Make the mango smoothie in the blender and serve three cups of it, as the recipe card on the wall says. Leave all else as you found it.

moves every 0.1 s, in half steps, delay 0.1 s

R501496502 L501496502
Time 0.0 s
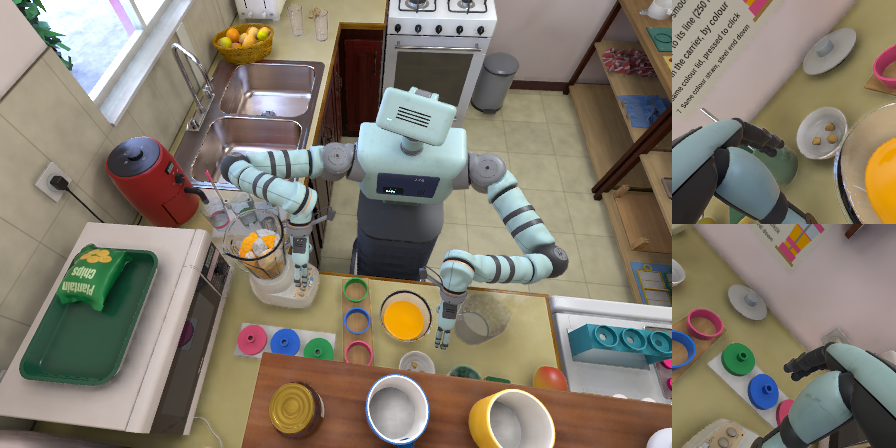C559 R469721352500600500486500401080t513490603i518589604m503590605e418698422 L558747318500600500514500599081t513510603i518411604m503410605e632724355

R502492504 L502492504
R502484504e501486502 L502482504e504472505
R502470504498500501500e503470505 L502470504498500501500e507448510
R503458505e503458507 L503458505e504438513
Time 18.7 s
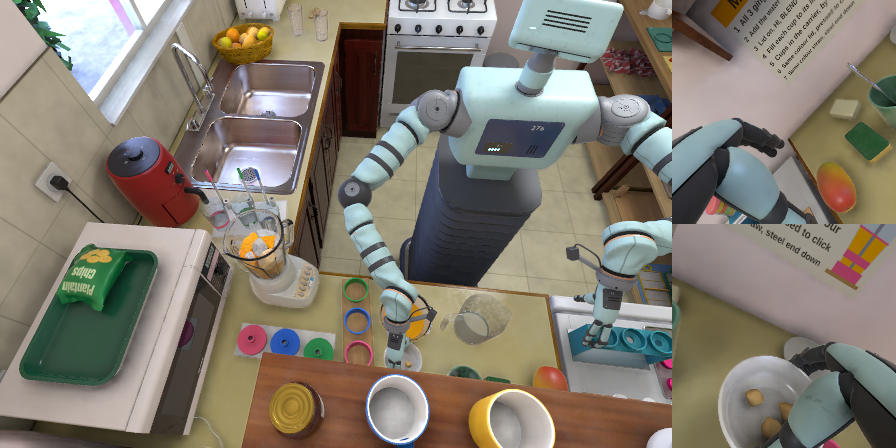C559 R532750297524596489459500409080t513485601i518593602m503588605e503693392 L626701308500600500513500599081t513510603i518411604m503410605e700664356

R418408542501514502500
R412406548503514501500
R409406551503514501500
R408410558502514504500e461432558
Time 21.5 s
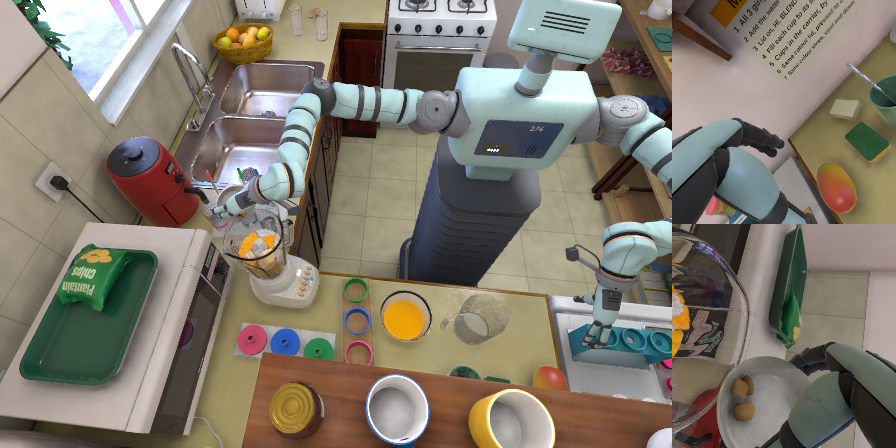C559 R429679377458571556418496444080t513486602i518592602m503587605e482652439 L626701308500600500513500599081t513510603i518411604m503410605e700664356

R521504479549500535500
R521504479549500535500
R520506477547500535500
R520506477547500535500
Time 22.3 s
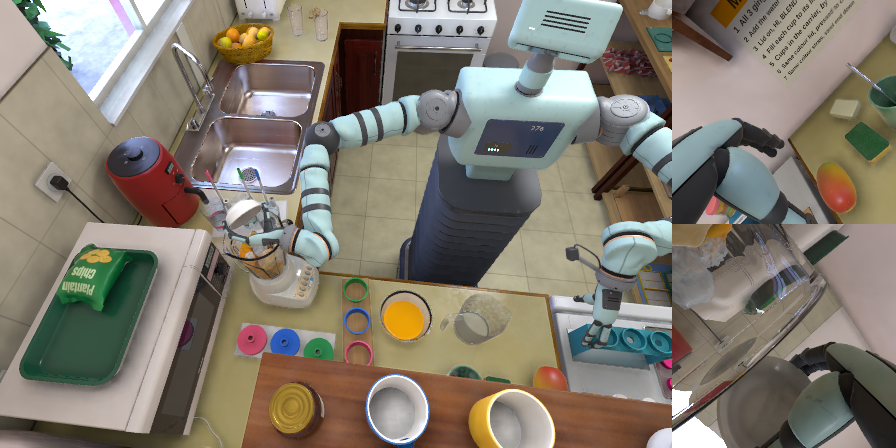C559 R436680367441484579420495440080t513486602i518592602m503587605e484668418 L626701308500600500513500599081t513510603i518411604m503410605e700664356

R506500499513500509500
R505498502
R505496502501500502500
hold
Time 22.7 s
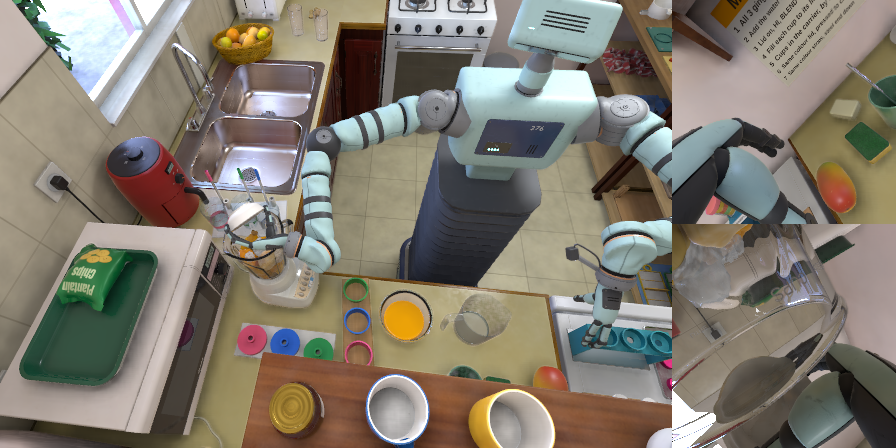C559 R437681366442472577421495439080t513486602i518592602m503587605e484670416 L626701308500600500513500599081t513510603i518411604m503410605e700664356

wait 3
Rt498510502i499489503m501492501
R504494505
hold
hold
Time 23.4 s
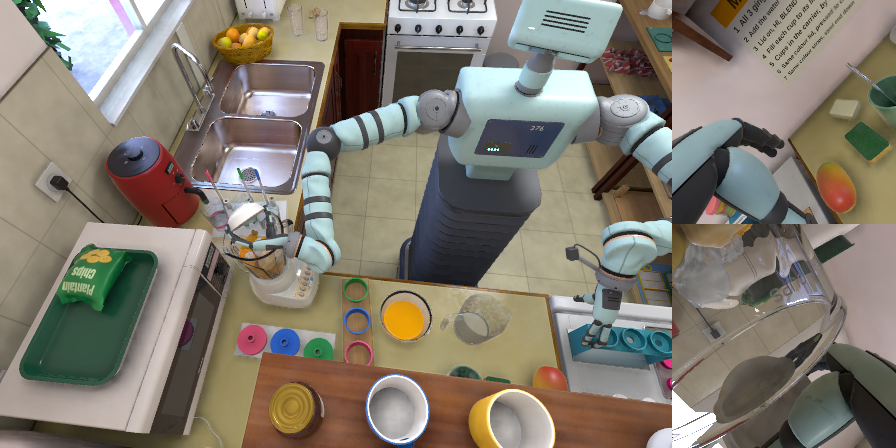C559 R437681366443472577421495439080t513486602i518592602m504587606e484670416 L626701308500600500513500599081t513510603i518411604m503410605e700664356

hold
R503494505493500494500
R500490509483500488500
R494486516470500479500
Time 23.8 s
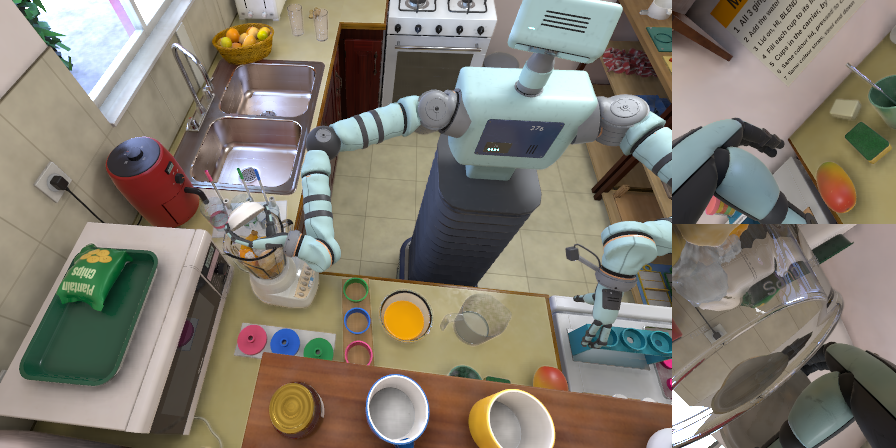C559 R437681367442477578421495439080t513486601i518592602m504587606e484670417 L626701308500600500513500599081t513510603i518411604m503410605e700664356

R490482520458500471500
R489484523454500466500e495460527
R487484524451500465500e495458531
R488484526450500464500
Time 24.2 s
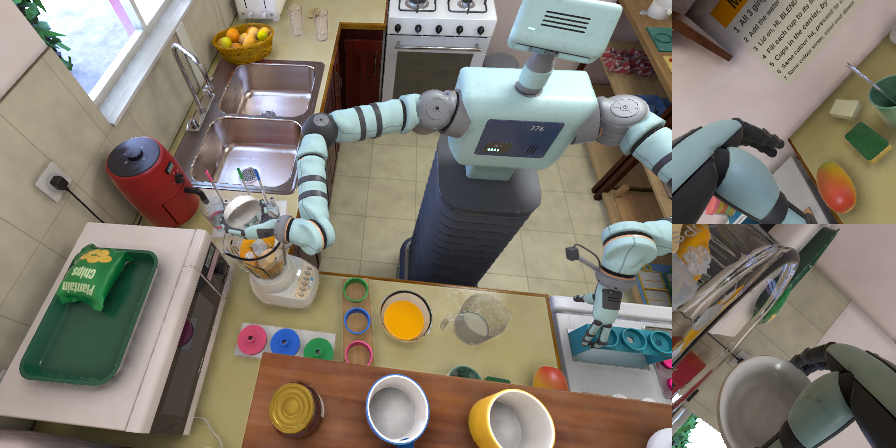C559 R434680371441516579419494441080t513486601i518592602m504587606e483664422 L626701308500600500513500599081t513510603i518411604m503410605e700664356

R488484526450500464500
R486486526450500464500
R486490526450500464500
R486492526451500465500
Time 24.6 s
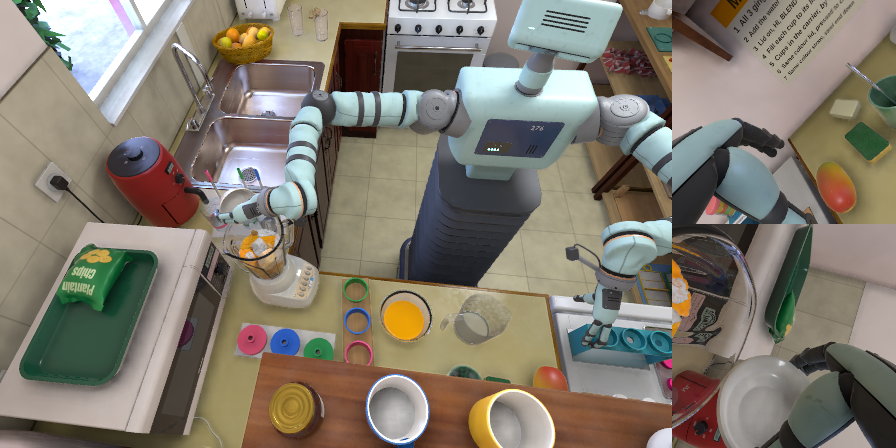C559 R430679375452559564418495443080t513486601i518592602m504587606e482655432 L626701308500600500513500599081t513510603i518411604m503410605e700664356

R486492526451500465500
R485494529450500464500
R486496526450500464500
R492496517454498468500
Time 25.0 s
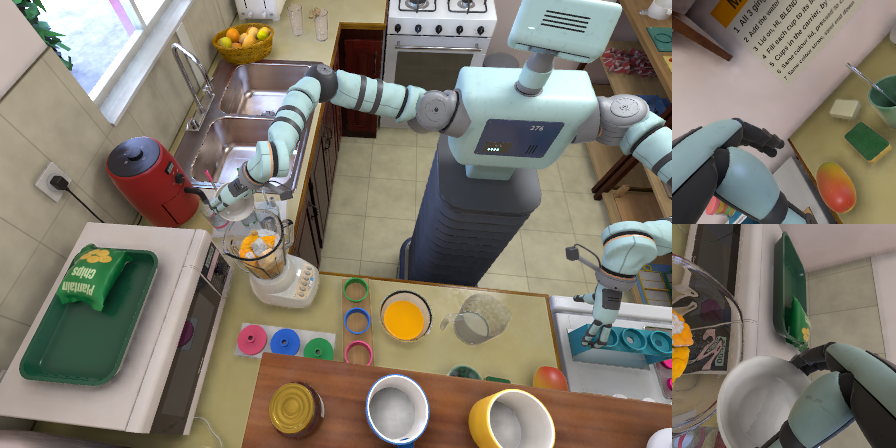C559 R427680380473589536417497445080t513486601i518592602m504587606e484646446 L626701308500600500513500599081t513510603i518411604m503410605e700664356

R499492503460496470500
R512484474469494477500
R528478447476494482500
R547484430483492486500
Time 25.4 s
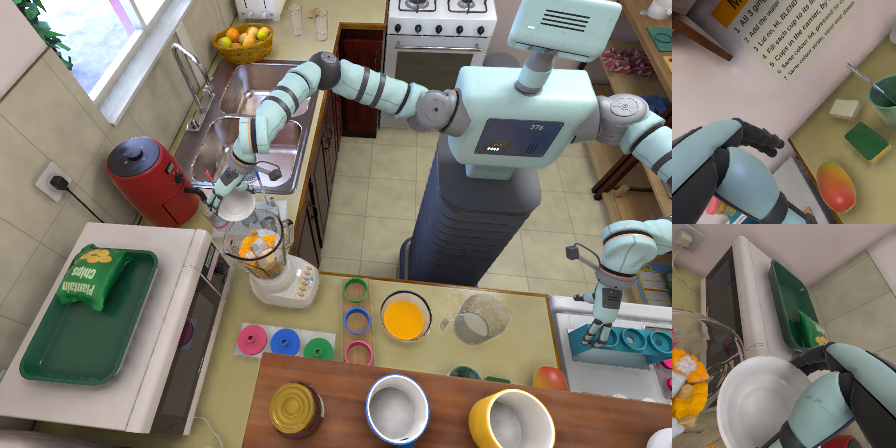C559 R428678376491599509418498443080t513486601i518592602m504587606e486642452 L626701308500600500513500599081t513510603i518411604m503410605e700664356

R561496423486488489500i500489503m499492501
R575512419486488489500
R584526419486488489500
R588534424486486489500
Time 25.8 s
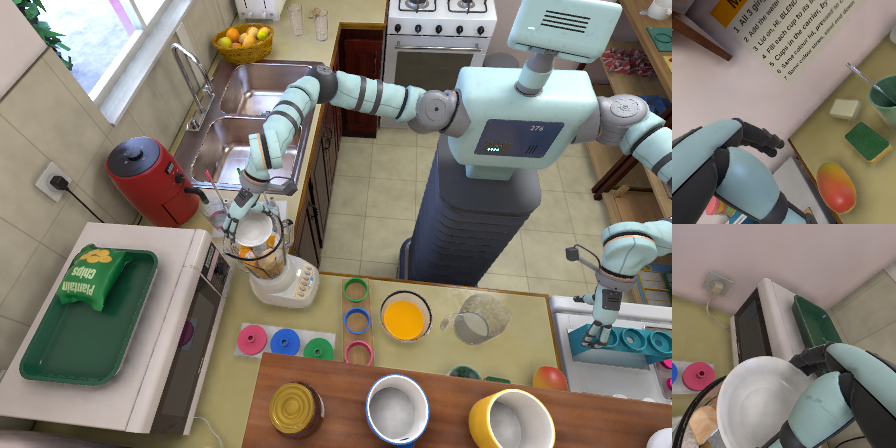C559 R440679360500600499422499437080t513486601i518592602m503587606e484647445 L626701308500600500513500599081t513510603i518411604m503410605e700664356

R589540426489486490500
R590548427491488491500
R591552429491488491500
R590554432491486491500e499532450
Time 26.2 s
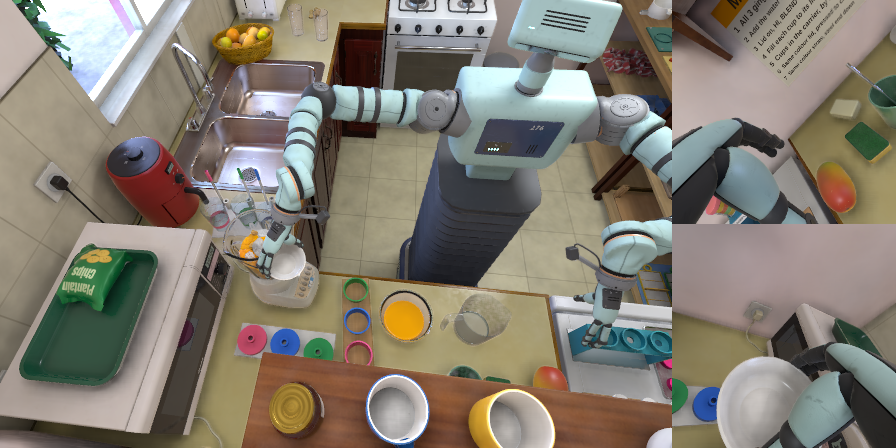C559 R460689342508599491429499430080t513486601i518591602m503587606e482653437 L626701308500600500513500599081t513510603i518411604m503410605e700664356

R590556434492486493500
R592558437495486494500
R593562439495488494500
R592566442495488494500
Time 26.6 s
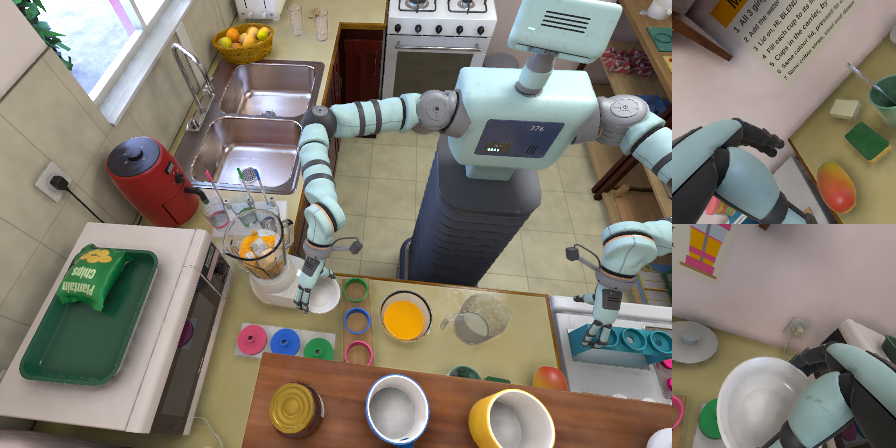C559 R482704325516598487437500422080t513486601i518591602m503587606e482661425 L626701308500600500513500599081t513510603i518411604m503410605e700664356

R593566444496486495500
R591568444496486495500
R590572447497488497500
R590576452498488496500
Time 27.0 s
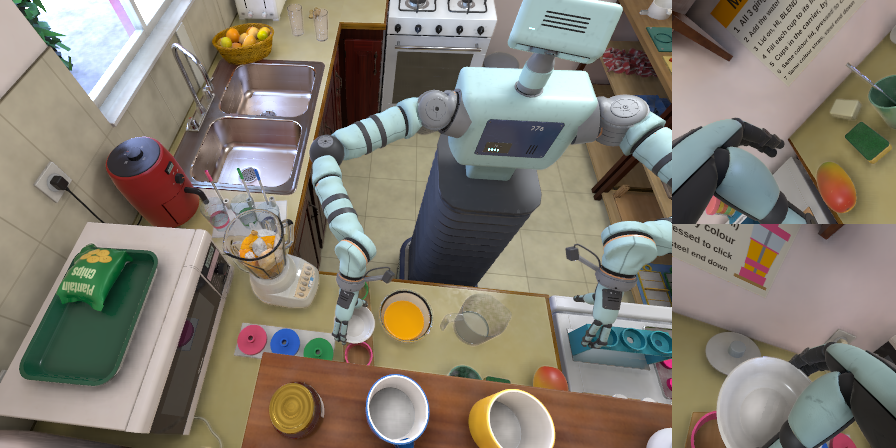C559 R503720311521597487445500416080t513486601i518591602m503587606e486673411 L626701308500600500513500599081t513510603i518411604m503410605e700664356

R589578454499486498500
R586580458497486499500
R583580461497488499500
R576576469497490499500e553548453
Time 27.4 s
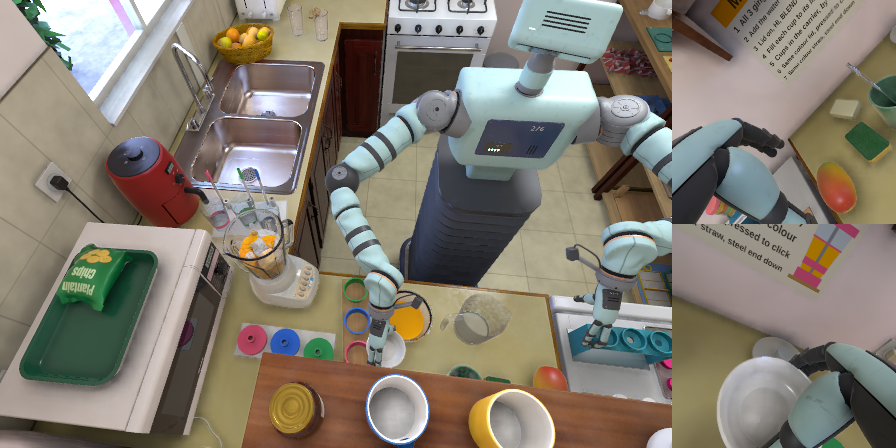C559 R522739301524596488454500411080t512486601i518591602m503587606e496686398 L626701308500600500513500599081t513510603i518411604m503410605e700664356

R567574478498490501500
R559572486498490501500
R554572493500490500500
R546568494500492500500
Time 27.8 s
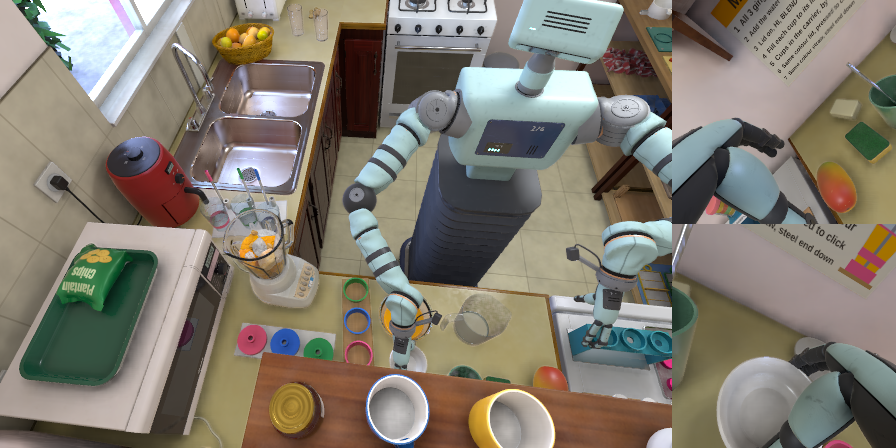C559 R537756295525596490461500408080t512486601i518591602m503587606e506696390 L626701308500600500513500599081t513510603i518411604m503410605e700664356

R538562496498494501500
R523548498498496501500
R509534500500498500500
R503522503
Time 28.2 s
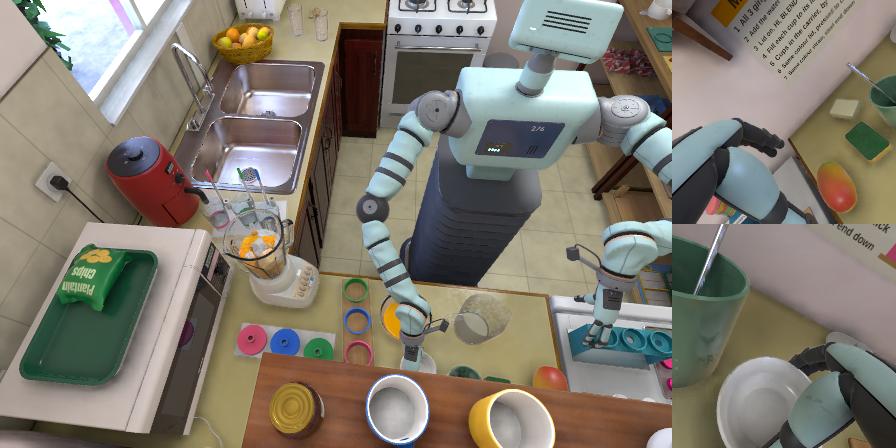C559 R544769294526596491466500406080t512486601i518591602m503587606e515704387 L626701308500600500513500599081t513510603i518411604m503410605e700664356

R502512504
hold
hold
hold
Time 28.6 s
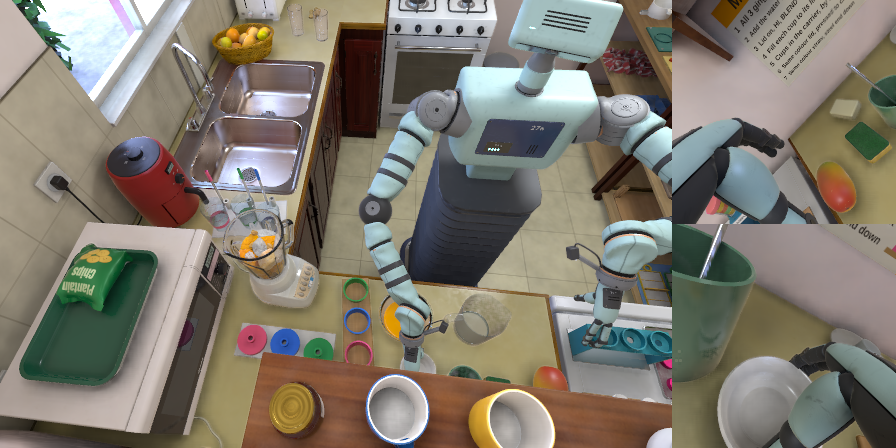C559 R544771294526596491466500406080t512486601i518592602m503587606e517705387 L626701308500600500513500599081t513510603i518411604m503410605e700664356

R501498502500500500500
R501496502t500510503i499488504m501493501
hold
R499498503
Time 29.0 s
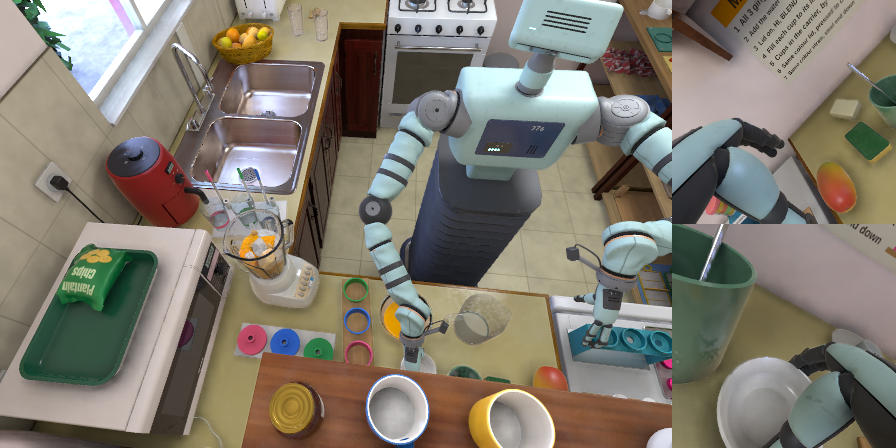C559 R545771294526596491466501406080t512485601i518591603m503587606e517705387 L626701308500600500513500599081t513510603i518411604m503410605e700664356

hold
R502496504
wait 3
Rt500508502i499492502m500496500
R499502503t500503501i500497501m500499500
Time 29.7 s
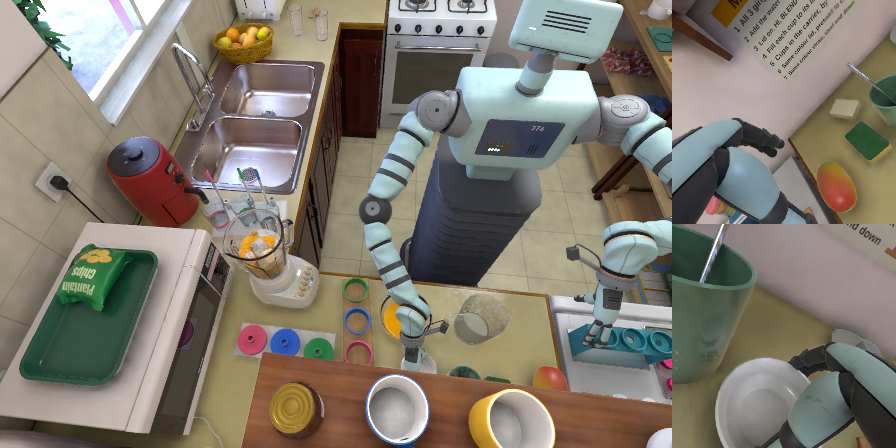C559 R545771294526596491466501406080t513484601i518591603m504586606e517705387 L626701308500600500513500599081t513510603i518411604m503410605e700664356

R500506504t500499500i500501500m500501500
R500504504499500503500t499498499i500501500m500501500
Rt499498498i500501499m500502499
Rt499498498i500500499m500502499
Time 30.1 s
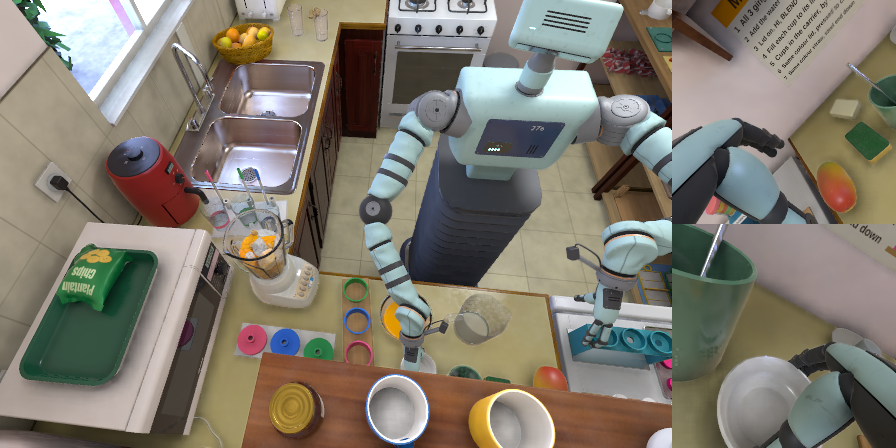C559 R544772294526596491466500406080t514483601i518594602m503588606e517705387 L626701308500600500513500599081t513510603i518411604m503410605e700664356

Rt499495497i500504497m500508496
Rt500491494i500512491m500512493
Rt499493495i500510493m500512492
Rt498496497i500506496m500509494
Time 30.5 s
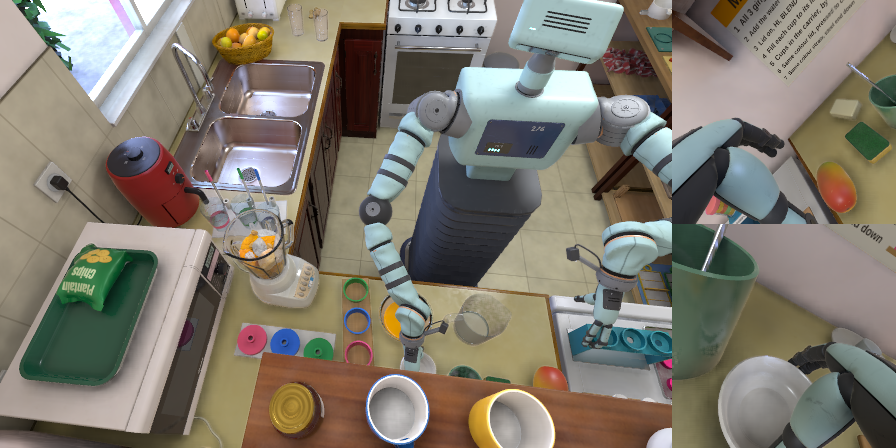C559 R544772294525596491466500406080t513478597i518598599m503595602e517706387 L626701308500600500513500599081t513510603i518411604m503410605e700664356

Rt500499498
Rt501500499m500503498
Rt501501500
R501494502
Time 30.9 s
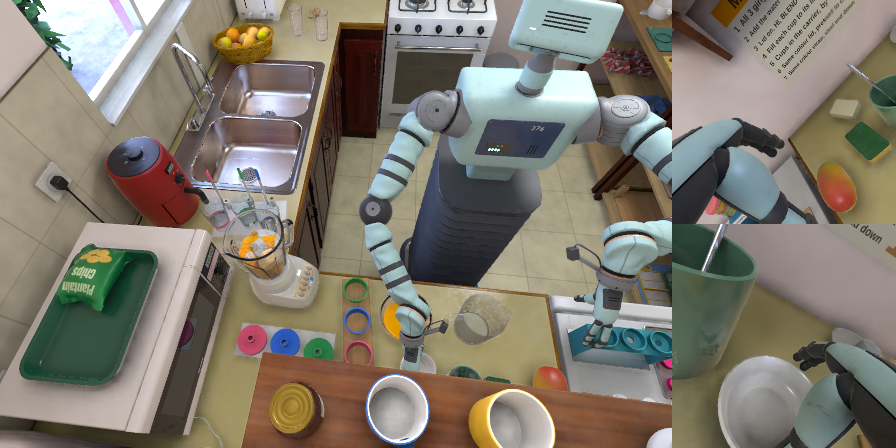C559 R544772294525596491466500406080t512473594i518604595m503604596e517706387 L626701308500600500513500599081t513510603i518411604m503410605e700664356

R502492504
R500488504
R497482503
R497470503
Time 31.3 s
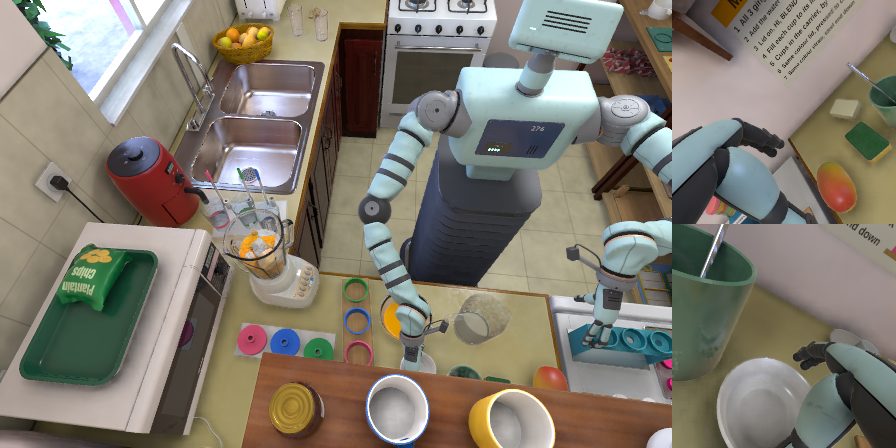C559 R544771294525596491466500406080t513475594i518604595m503605596e517705387 L626701308500600500513500599081t513510603i518411604m503410605e700664356

R498460505
R498450510499498498500
R499444516498496496500
R504450533496492491500
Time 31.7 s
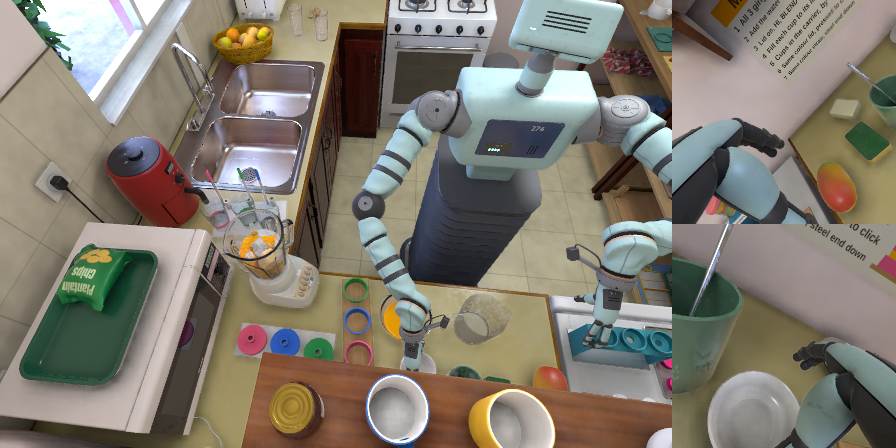C559 R544762295526596490467500406080t513475594i518604595m503605596e513702388 L626701308500600500513500599081t513510603i518411604m503410605e700664356

R513462551494488483500
R522474571491482476500
R526484585487476471500
R529486595483474464500e445498576
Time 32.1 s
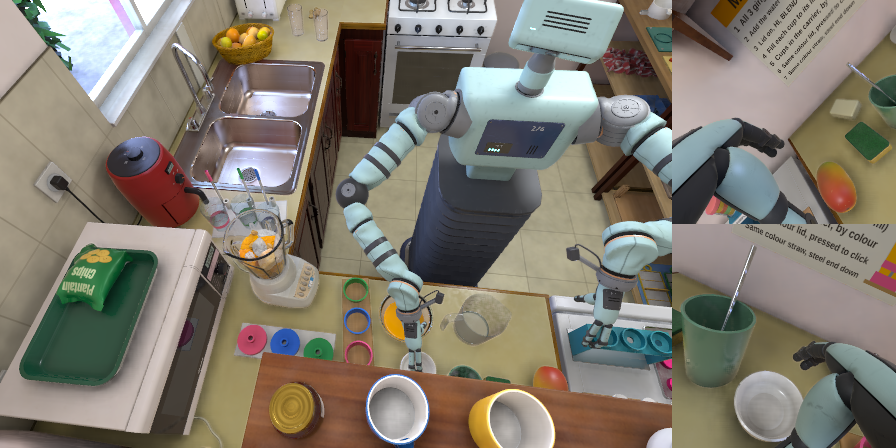C559 R547754308540591488477498403080t513475594i518604595m503605596e502700398 L626701308500600500513500599081t513510603i518411604m503410605e700664356

R528484597481474458500
R523484597475476452500
R520482590473480446500
R507482576471490443500
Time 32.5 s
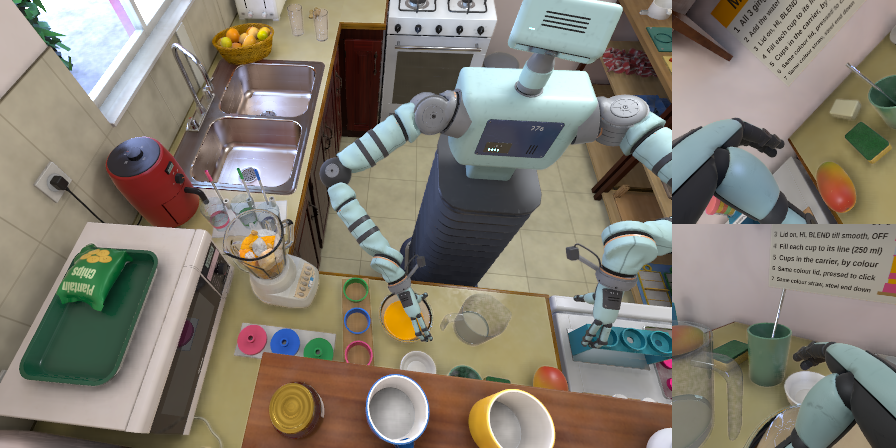C559 R554751328569571485493485401080t513475594i518604595m503605596e490699415 L626701308500600500513500599081t513510603i518411604m503410605e700664356

R496482563471500443500
R496484548471506443500
R494488534474516444500
R492492521477526447500
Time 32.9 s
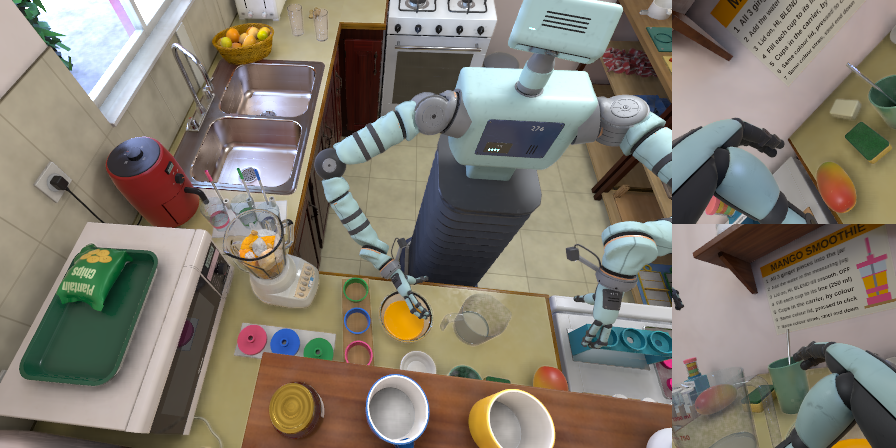C559 R553746339590532471481469407080t513475594i518604595m503605596e487695420 L626701308500600500513500599081t513510603i518411604m503410605e700664356

R493498510484536450500
R500506500491546456500
R508512494498552461500
R522518494506556466500
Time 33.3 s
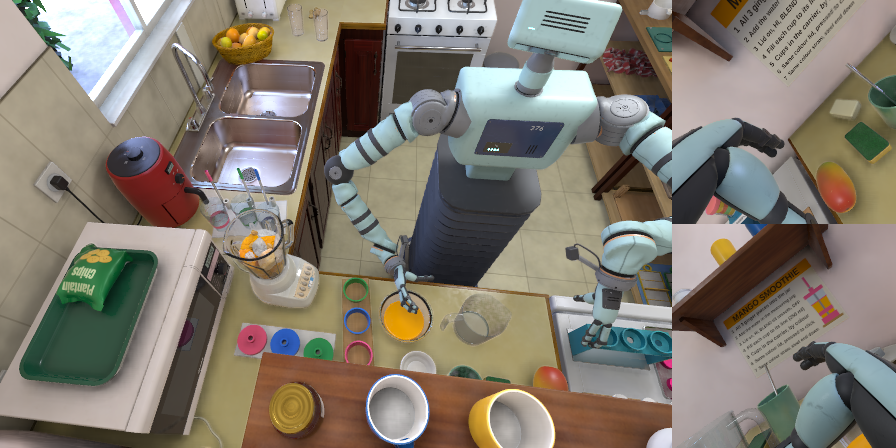C559 R552745340583496444445473421080t513475594i518604595m503605596e492712428 L626701308500600500513500599081t513510603i518411604m503410605e700664356

R532522494513558472500
R538524496516554477500
R539524498518544483500
R531518501515532489500
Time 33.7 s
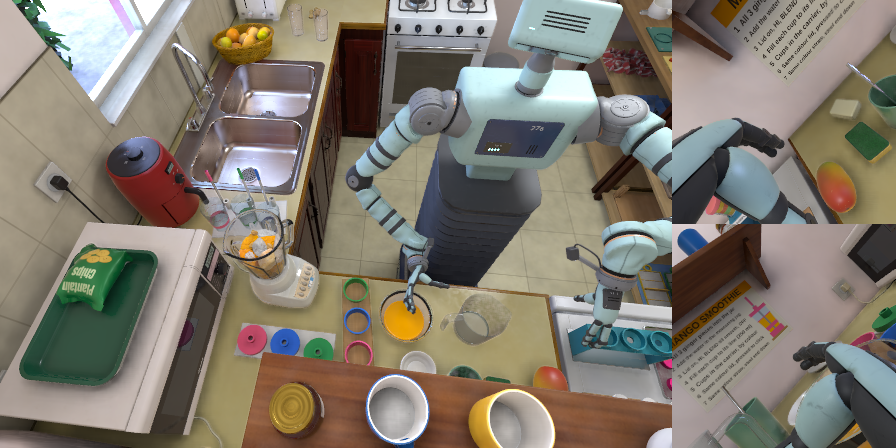C559 R558750337552490415415493448080t513475594i518604595m503605596e508731436 L626701308500600500513500599081t513510603i518411604m503410605e700664356

R521508501508520494500
R510502502505510496500
R503500501
R500498500500500500500
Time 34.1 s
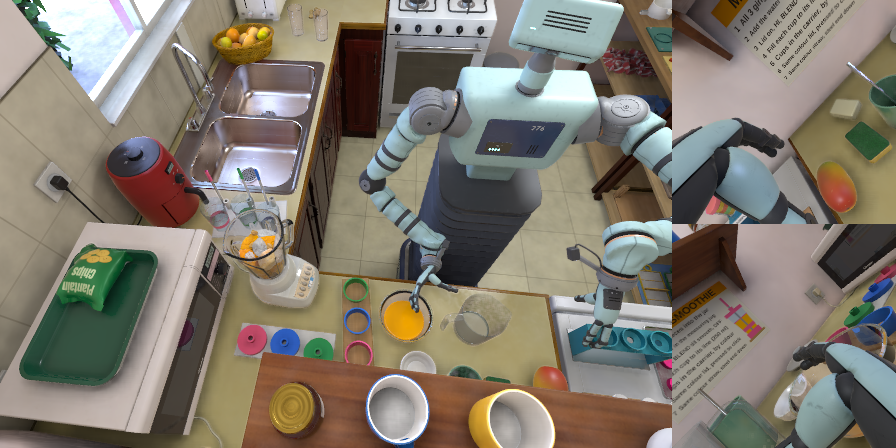C559 R561753337540493409409500460080t513475594i518604595m503605596e519739438 L626701308500600500513500599081t513510603i518411604m503410605e700664356

hold
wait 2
R499498503
hold
hold
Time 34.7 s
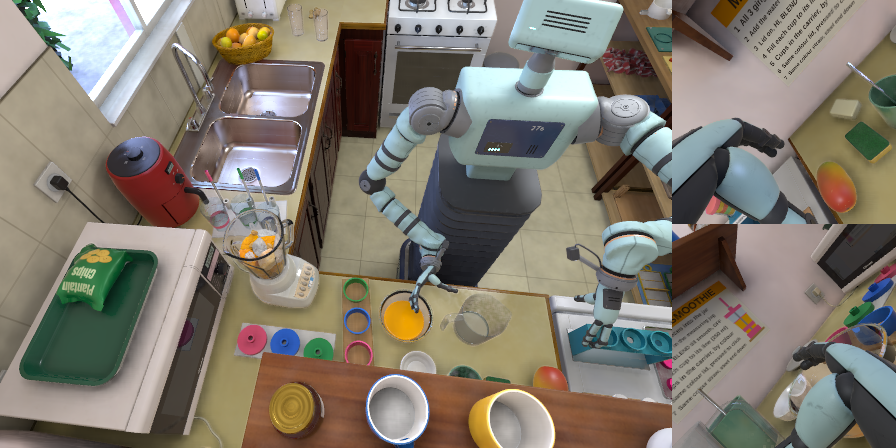C559 R561753337541493409409500459080t513475594i518604595m503605596e519739438 L626701308500600500513500599081t513510603i518411604m503410605e700664356

hold
Rt504502502i500501499
Rt528519506i501505497m500503500
Rt549546501i503509494m500511498
Rt551571485i504511492m500517495
Rt526583468i503509492m500520491
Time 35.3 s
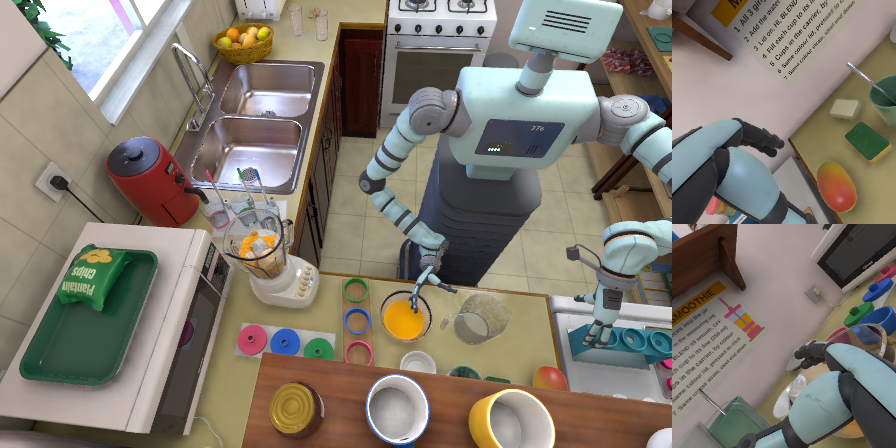C559 R561753337541493409409500459080t538490600i519609592m503609595e519739438 L626701308500600500513500599081t513510603i518411604m503410605e700664356

Rt493574464i502507493
Ri501505495
Rt484521489i500501499m501500499
Rt491505500i499486509m501491507
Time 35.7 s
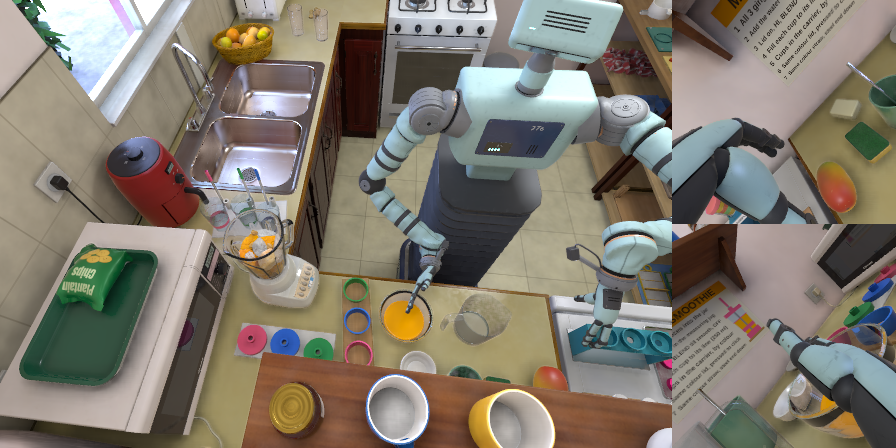C559 R561753337541493409409500459032t561579563i522619583m503629586e519739438 L626701308500600500513500599081t513510603i518411604m503410605e700664356

Rt498499503i498465513m501471514
Rt500497505i498456506m500453510
Rt501496504i498464497m500455501
hold
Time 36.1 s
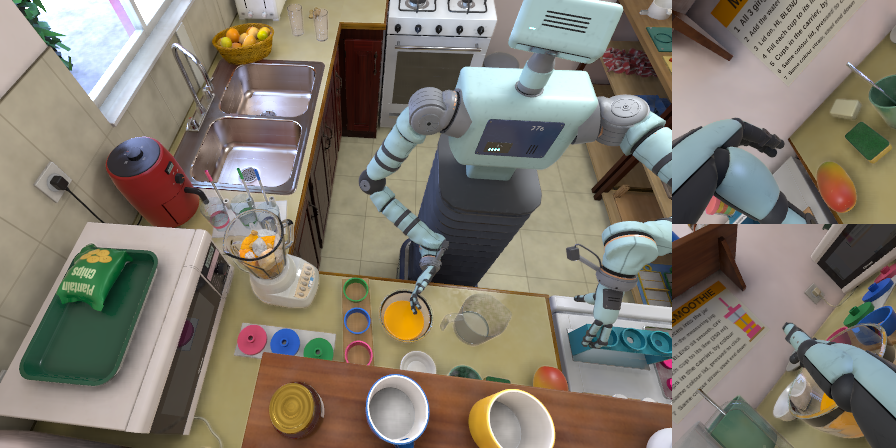C559 R561753337541493409409500459000t554583564i520588595m504601600e519739438 L626701308500600500513500599081t513510603i518411604m503410605e700664356

hold
Ri500497498m500495497
hold
R501498497
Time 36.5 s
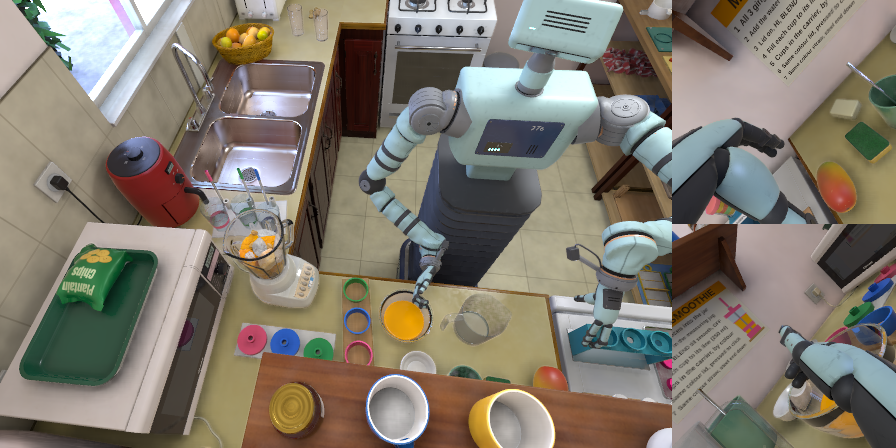C559 R561753337541493409409500459000t554580567i519569589m504573595e519739438 L626701308500600500513500599081t513510603i518411604m503410605e700664356

R501496488500498500500
R503496479500496500500e494492472
R507496468500494500500e498492463
R514494465
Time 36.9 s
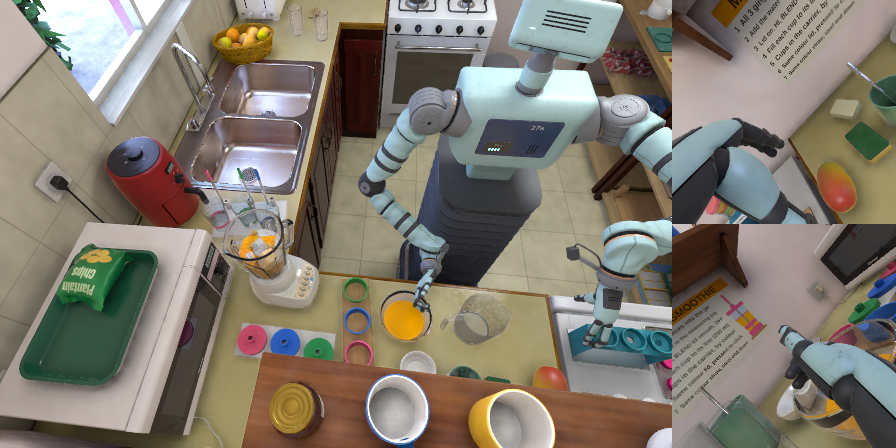C559 R562753333542493410409500457000t554580567i519568588m504571593e519738435 L626701308500600500513500599081t513510603i518411604m503410605e700664356

R518494467501498502500
R519494469
R520494471
R520494473
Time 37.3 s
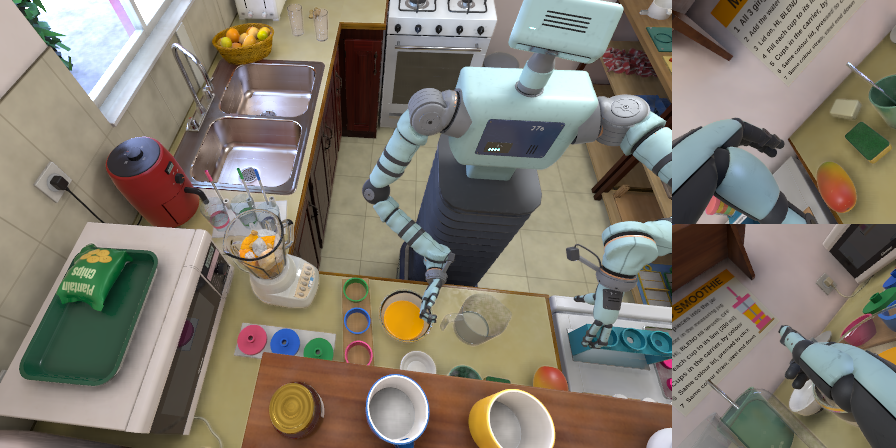C559 R565752325544493410410500456000t554580567i519568588m504571593e522738428 L626701308500600500513500599081t513510603i518411604m503410605e700664356

R523494474
R523494474
R525496477
R525496482
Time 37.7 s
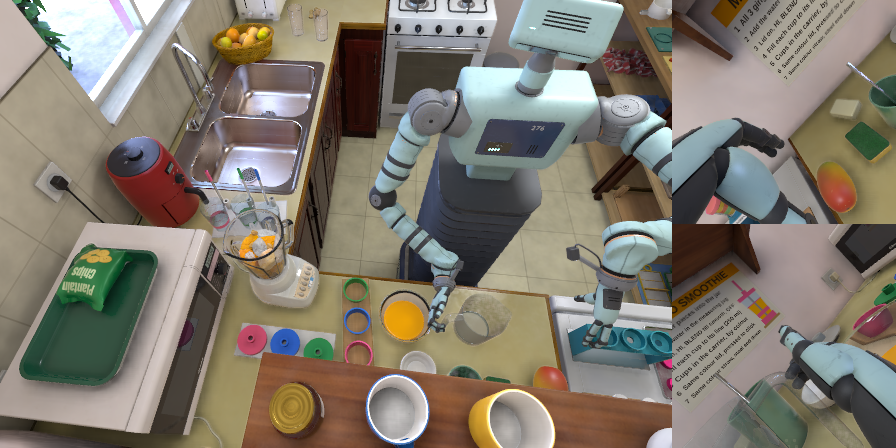C559 R570751319544493410410500456000t554580567i519568588m504571593e527738422 L626701308500600500513500599081t513510603i518411604m503410605e700664356

R517496490
R509496496
R504496500
hold
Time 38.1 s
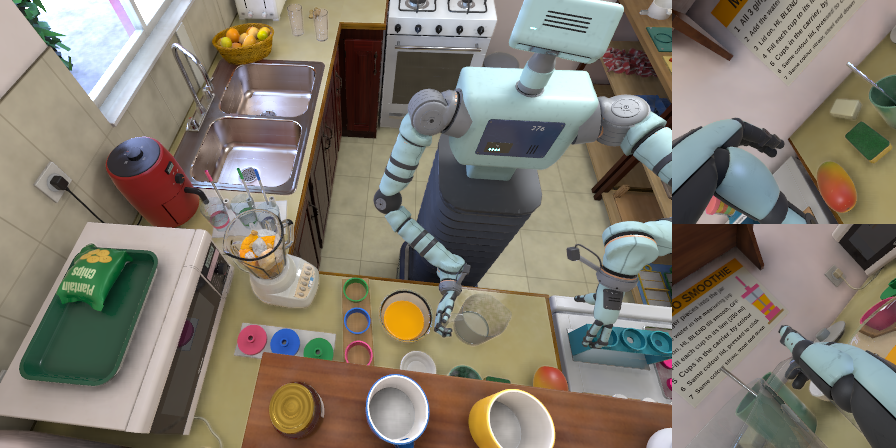C559 R574751316544493410410500456000t554580567i519568588m504571593e530739419 L626701308500600500513500599081t513510603i518411604m503410605e700664356

hold
Ri500493497m500492497
Ri500489494m500488494
Ri500489494m500488493
Ri499491493m500490492
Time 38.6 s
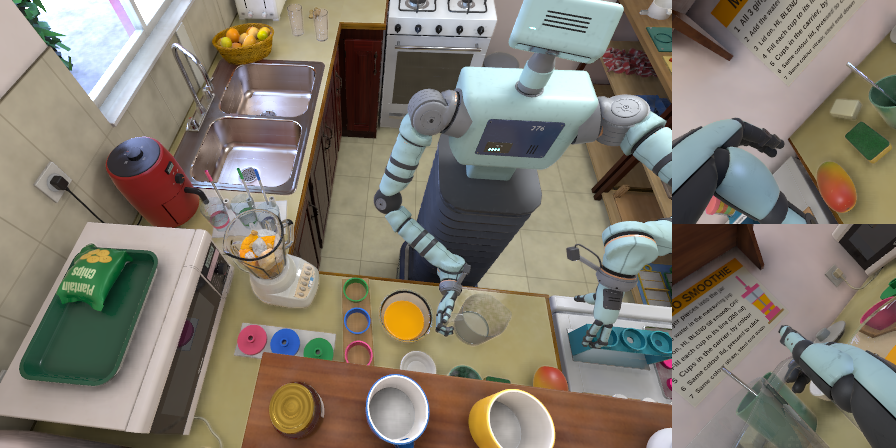C559 R574751316544493410410500456000t554580567i519560584m504562589e531739419 L626701308500600500513500599081t513510603i518411604m503410605e700664356

Ri499492492m500491492
Ri500493492m500492491
Ri500494492m500493491
Ri500495492m500494491
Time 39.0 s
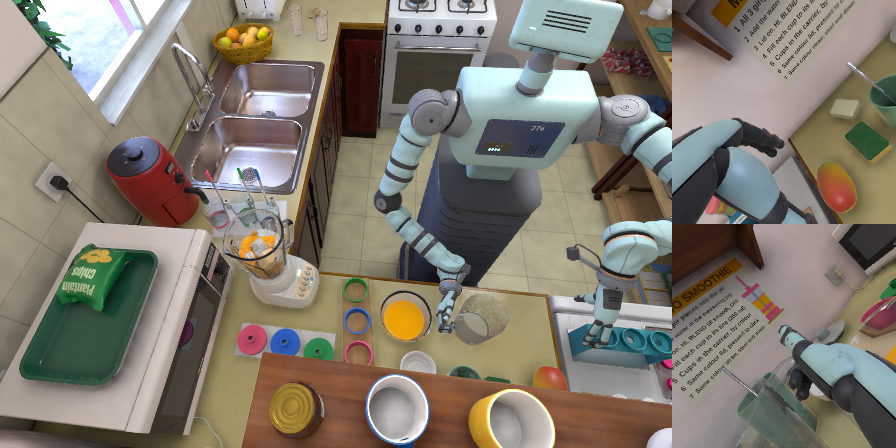C559 R574751316544493410410500456000t554580567i519550575m504551579e531739419 L626701308500600500513500599081t513510603i518411604m503410605e700664356

Ri500495491m500494490
Ri500495491m500494490
Ri500498496m500495490
Ri501500500
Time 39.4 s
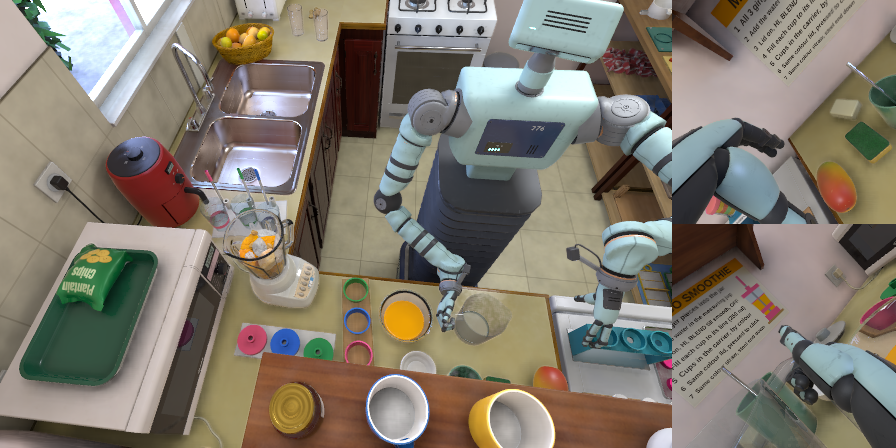C559 R574751316544493410410500456000t554580567i519544564m504544567e531739419 L626701308500600500513500599081t513510603i518411604m503410605e700664356

Rt499501500i500500499m500500499
Rt498501500m500500499
Rt497502500i500499497m500500498
Rt496502499i500499497m500500497
